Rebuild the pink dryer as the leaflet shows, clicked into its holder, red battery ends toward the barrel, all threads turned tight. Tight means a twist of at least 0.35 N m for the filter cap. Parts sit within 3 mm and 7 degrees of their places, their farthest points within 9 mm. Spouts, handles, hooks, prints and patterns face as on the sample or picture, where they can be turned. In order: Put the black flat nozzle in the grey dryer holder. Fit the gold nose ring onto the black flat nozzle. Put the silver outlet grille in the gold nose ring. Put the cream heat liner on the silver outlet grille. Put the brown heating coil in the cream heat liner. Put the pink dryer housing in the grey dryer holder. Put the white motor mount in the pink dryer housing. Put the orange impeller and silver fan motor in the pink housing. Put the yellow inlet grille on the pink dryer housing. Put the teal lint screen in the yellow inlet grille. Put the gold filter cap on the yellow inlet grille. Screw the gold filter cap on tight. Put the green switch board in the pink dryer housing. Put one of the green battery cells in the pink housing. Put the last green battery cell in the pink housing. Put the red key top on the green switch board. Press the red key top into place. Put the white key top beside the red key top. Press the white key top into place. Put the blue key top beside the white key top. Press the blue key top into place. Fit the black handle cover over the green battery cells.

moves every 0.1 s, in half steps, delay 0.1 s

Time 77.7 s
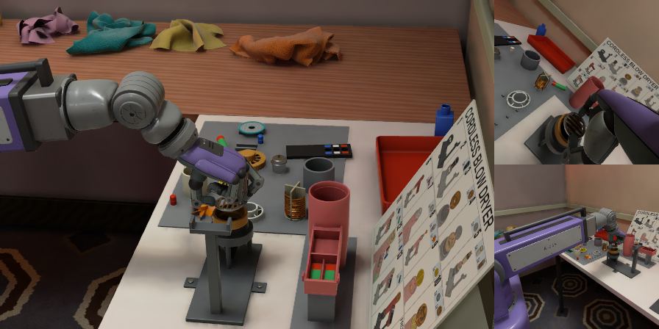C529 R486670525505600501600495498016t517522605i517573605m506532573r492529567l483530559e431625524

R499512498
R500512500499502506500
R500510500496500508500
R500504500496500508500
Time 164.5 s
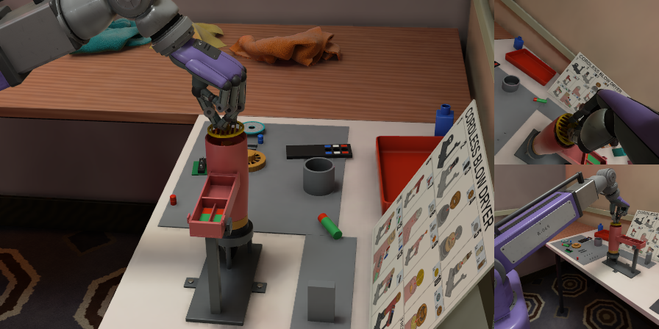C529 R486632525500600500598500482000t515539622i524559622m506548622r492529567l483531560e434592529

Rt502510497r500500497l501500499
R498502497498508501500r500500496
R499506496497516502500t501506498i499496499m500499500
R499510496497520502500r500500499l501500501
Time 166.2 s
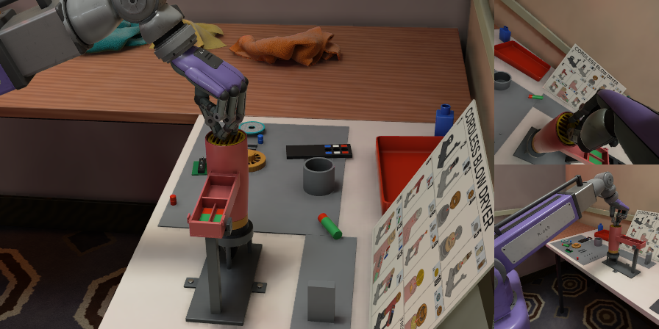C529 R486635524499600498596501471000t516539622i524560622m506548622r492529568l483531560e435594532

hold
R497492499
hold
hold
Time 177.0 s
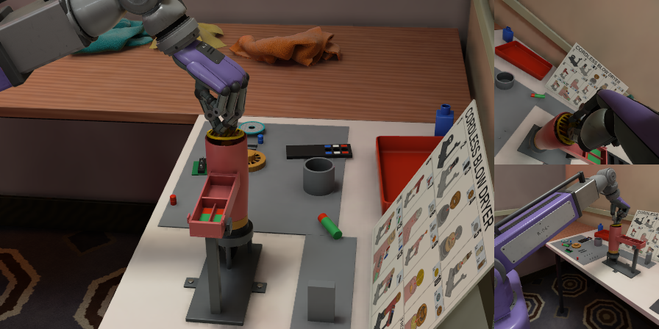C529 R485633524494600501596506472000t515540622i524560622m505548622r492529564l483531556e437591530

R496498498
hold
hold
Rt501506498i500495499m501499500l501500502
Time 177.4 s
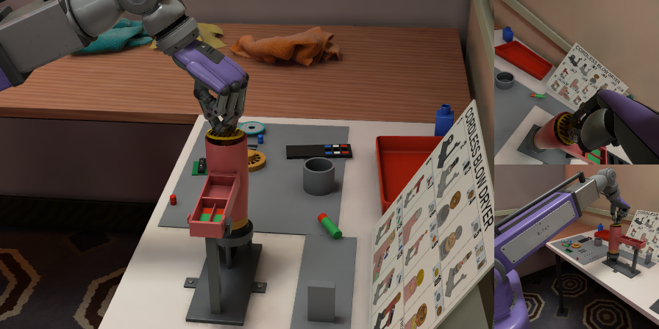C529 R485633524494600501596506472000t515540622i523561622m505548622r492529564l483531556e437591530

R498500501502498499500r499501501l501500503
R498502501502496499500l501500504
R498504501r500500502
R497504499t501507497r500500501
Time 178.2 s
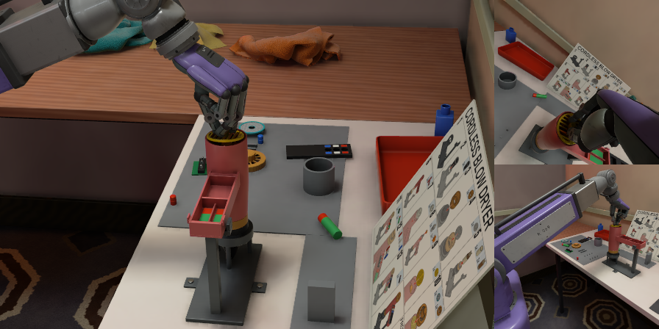C529 R485635525495600501596506473000t515540622i524560622m506547622r492529566l483531559e437592530

R496508493517500496500r499500499l501500501
R496508491518500498500r499500500l501500502
R497508492515500497500m500499499r499500501
R498508497t501507497l501501502
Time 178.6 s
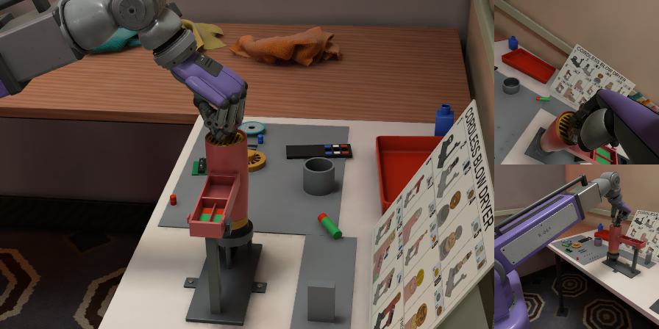C529 R485636524497599513596507474000t515540622i524560622m506548622r492529566l483530559e436595525

Rl501501502
R499498498t501507497
Rt501508497m500498499l501500501
Rr500500498l501500500
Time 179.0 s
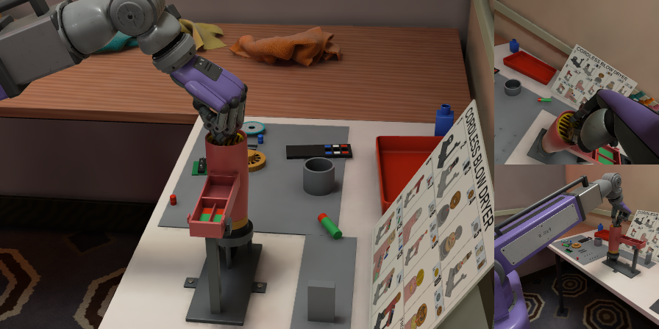C529 R485637524497599514596506474000t515540622i524560622m506548622r492529567l483531560e436595524

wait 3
Rt501506498i499496499m500499499
R497498499498502501500t500502500i500499500m500499500r500500499l501500500
Rt500499500i500501500m500501500r500500501l500500501
R497498499500500500500r500500501l500500501
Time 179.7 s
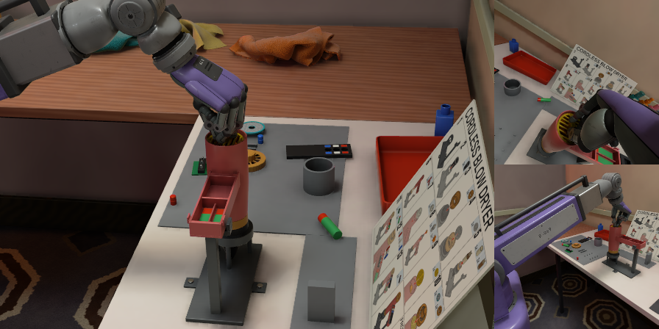C529 R485637524497599514596507474000t515539622i524561623m506548622r492529566l483531559e436595524

Rt500499499i500501500m500502500r499500500l500500501
Rt500499500i500501500m500502500r500500499l501500500
Rt500497500i500503500m500504500
Rt500494500i500507500m500510501r500500503l500500502
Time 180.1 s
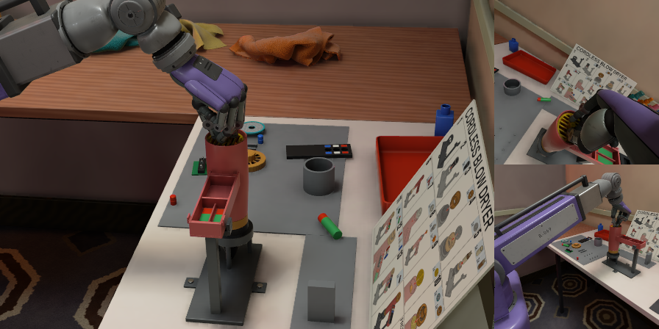C529 R485637524497599514596507474003t515538622i524563623m506550622r492529567l482531560e436595524

Rt500492500i500508500m500515501r499501507l500500505
Ri500505500m500513501l500501509
Ri500501500m500513501r499502506
Ri500498500m500510502r500501503l500502505
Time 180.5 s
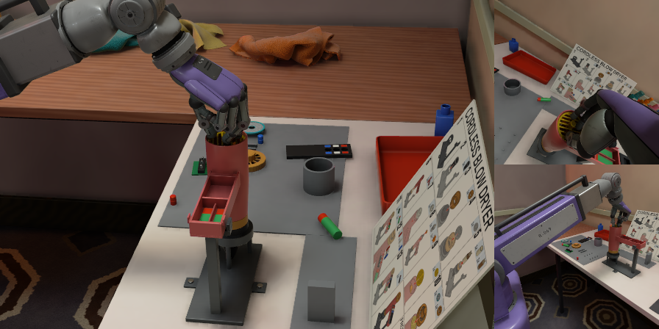C529 R485637524497599514596507474019t515531622i524570623m506560621r491530573l482531564e436595524

Ri500497500m501509502r500501503l500501502
Ri500497500m501507502l500501502
Ri500497500m501504501l500501502
hold
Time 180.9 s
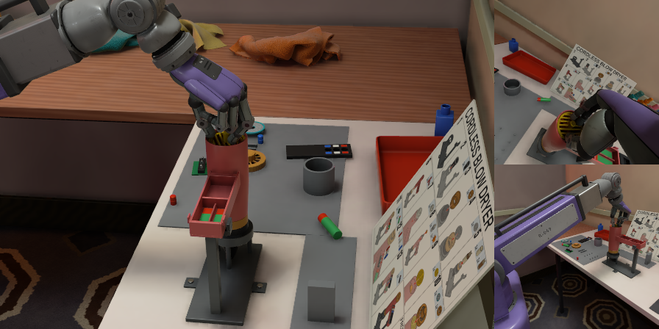C529 R485636524497599514596507474022t515530622i524567623m507566622r491531578l482532569e435595524

Rm500503502
hold
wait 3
R503500505486500497500
R505498508472500494500m500503502
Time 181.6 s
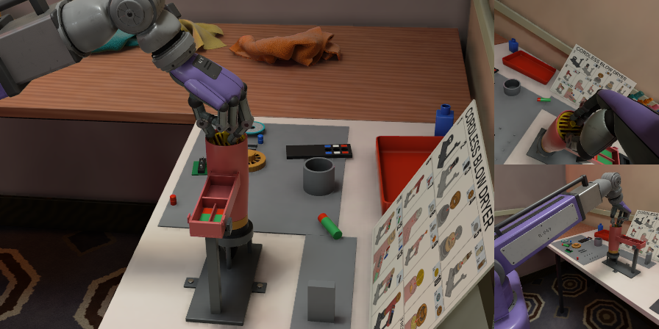C529 R485636524497599514596506474021t515530622i524566623m506566623r491532578l482533570e435595524

R503498508475500495500
Rm500502501
Rm500498499
R499498498
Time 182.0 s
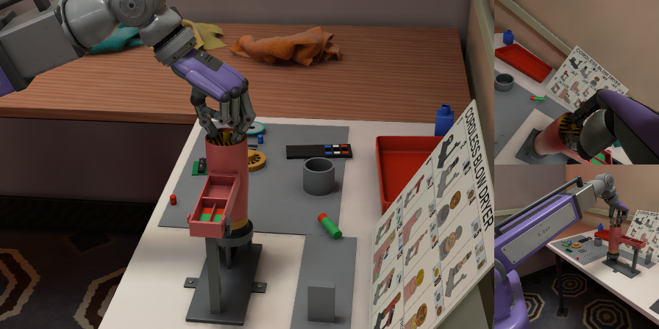C529 R486636525500600500596500473022t515530622i524565623m506569624r491532578l482533570e435595531

Rm500497499
Rt500504500i500496500m500494499
R499498498500502500500t500505500i500494499m500493499
Rt500505500m500494500
Rt500505500i500496499m500495500
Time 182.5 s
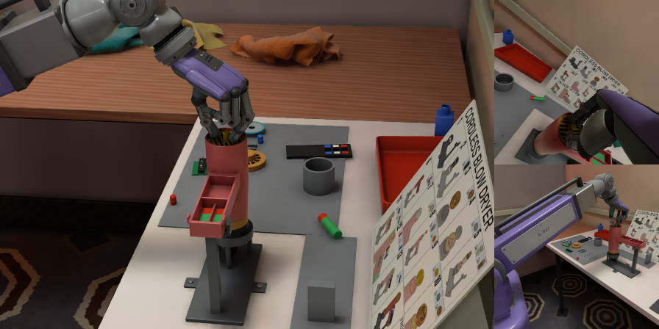C529 R486636525500600500596500473015t515532622i524562623m506562623r491532578l482533570e435595531

Rt500504500i500499500m500495500
Rt500504500m500494500
Rt500505500m500495500
Rt499500500i500498500m500500499
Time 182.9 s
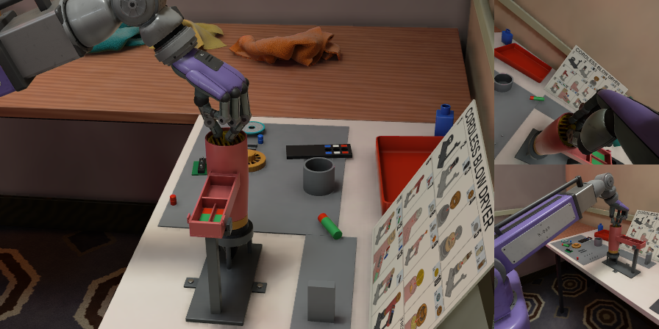C529 R486636525500600500596500472006t515537622i524559622m507557623r491532578l482533570e435595531

Ri500495499m500501499
hold
Rt501507498i499500500m500496499
Rt502513495i499499499m499494498r500499496l501499498
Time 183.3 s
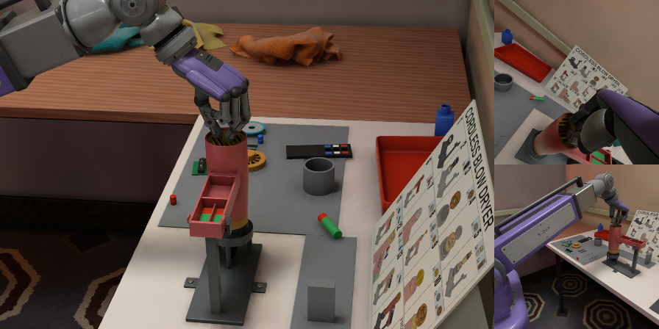C529 R486636525500600500596500472006t515536623i524557622m507556623r491532578l482533570e435595531

Rt502514495i499499500m499494498l502499496
Rt502511496i499495499r500499496
Rr500499496l502500496
Ri499493498r500499496l501499496
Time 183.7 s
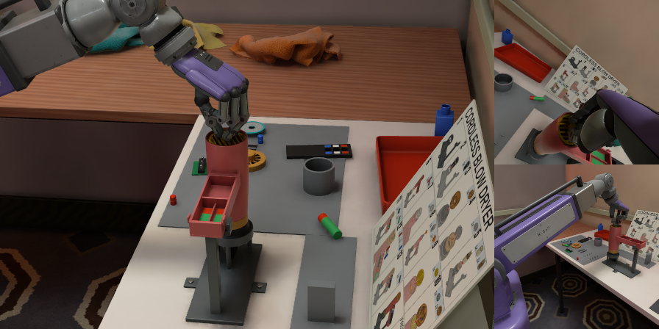C529 R486636525500600500596500472002t515540622i524559622m506553622r491531575l483532566e435595531

Rt501509497r500499496
Rm500498500r500499496l501499496
Rr500499496l501500496
hold
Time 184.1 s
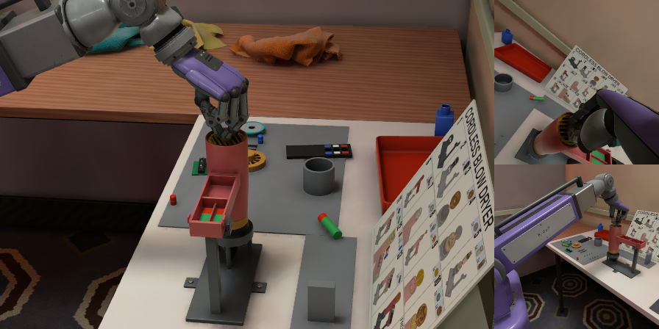C529 R486636525500600500596500472001t515539622i524558622m506552622r492529570l484530561e435595531

Rr500499496l500500497
hold
Rr500500496
hold
R497500499500502500500
R497500499500510500500r500500497
R499500498500518500500
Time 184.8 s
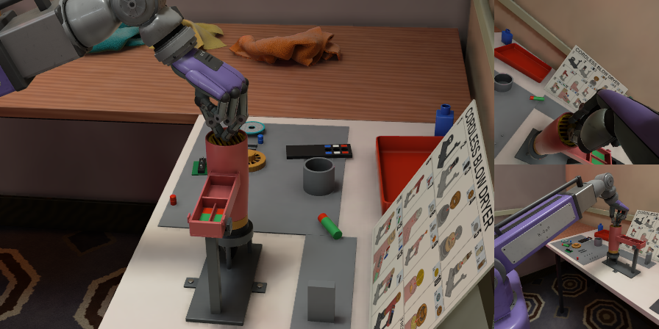C529 R486636525500600500596500471001t515539622i524558622m506552622r492529566l483530557e435595532

R499498498500524500500
R500498500500526500500
R498498501500528500500
R499498498500528500500
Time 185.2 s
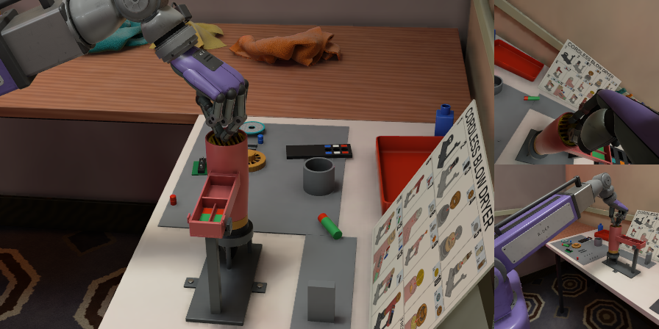C529 R486636525500600500591500458001t515539622i524558622m506552623r492528565l483530557e436595534

R499498498499528498500t502510496i498493498m500498498l501501500
R500500500500526500500t502509497i498494499
R500500500500526500500t503510496i498494498m500497498
R499498498500526500500t503512496i498493498
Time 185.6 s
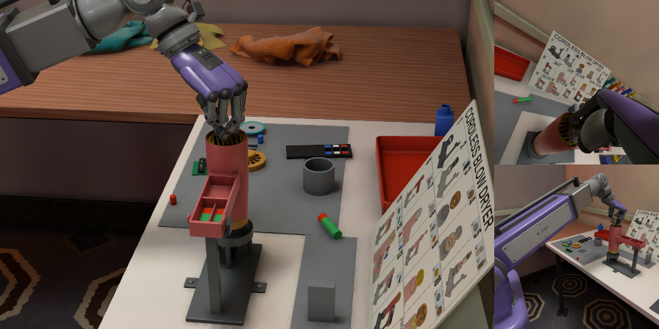C529 R486636525500600500581500442001t514539622i524558622m506553622r492529564l483531556e438595539

Rt504513495i498492498m500496499
R499498498500506500500l500500501
R499498498500502500500m500496498
Rt503509497i499494498m500499499
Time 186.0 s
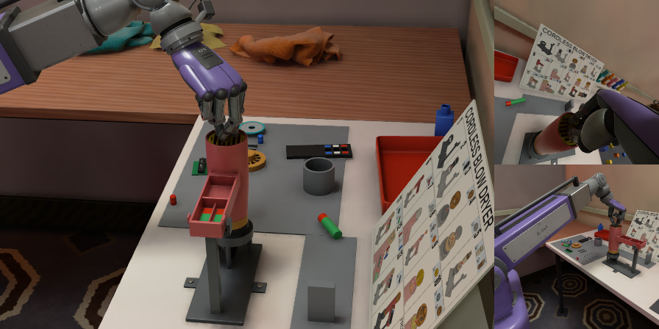C529 R486636525500600500574500433000t515540622i524558622m506552622r492529564l483531556e439595541

hold
R499500498500508500500
R499500498500522500500
R499498498500524500500
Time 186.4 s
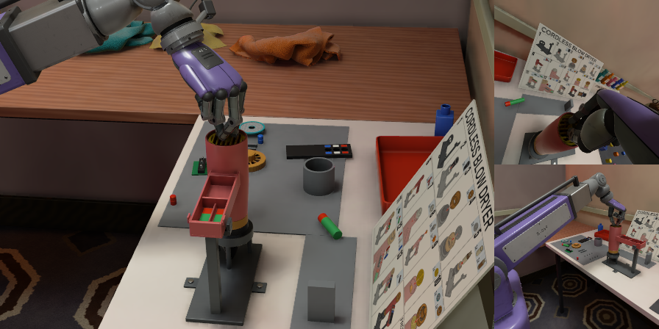C529 R486636525500600500571500430001t515539622i524558622m506552622r492529564l483531556e441595542

R499498498500516500500
hold
hold
hold
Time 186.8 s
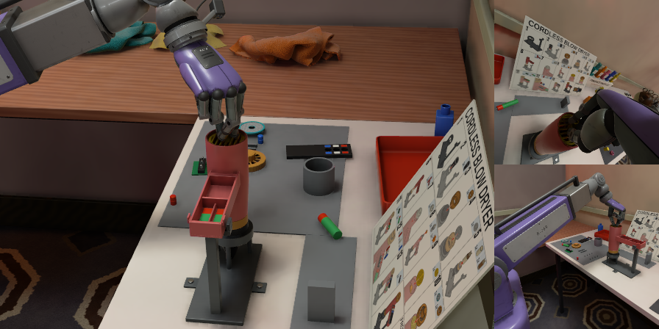C529 R486636525500600500564500423001t515539622i524558622m506552622r492529564l483531556e442595544

Rt501505498i499497499r500500499
Rt499500500i500499500m500501500r500500501
Rt500499500i500501500r499500500
Rr500500499
Rt501499500i500501500m500502500r500500499
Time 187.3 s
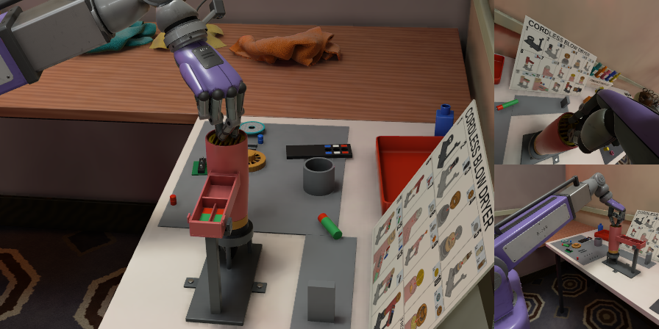C529 R486636525500600500564500423003t514538622i524559622m506553622r492528565l483531557e442595544

Ri500501500
Rt501495500i500505501m500507501r500500501
Rt500491500i500509501m500513501r500501505l499501504
Rt500492499i499507500m500514500r500501506l500500506
Rt500496499i499502500m500507500l500500510
